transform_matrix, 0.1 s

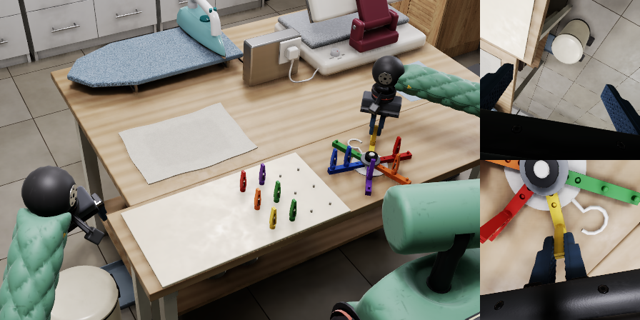R 752 -366 72, 0 0 -100, 61 79 0, 11. L 455 567 295, 37 -16 -91, -23 94 -26, 110. Base. Camera -440 630 1214, 69 -32 -65, -40 -92 3
right matrix: -0.789 0.614 0.000 0.752 0.614 0.789 0.003 -0.366 0.002 0.002 -1.000 0.072; gripper: 0.011
left matrix: -0.900 -0.228 0.371 0.455 -0.305 0.938 -0.165 0.567 -0.310 -0.262 -0.914 0.295; gripper: 0.110
base: 0.000 0.000 0.000

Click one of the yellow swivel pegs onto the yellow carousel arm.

right matrix: -0.789 0.614 -0.001 0.752 0.614 0.789 0.002 -0.365 0.002 0.001 -1.000 0.072; gripper: 0.022
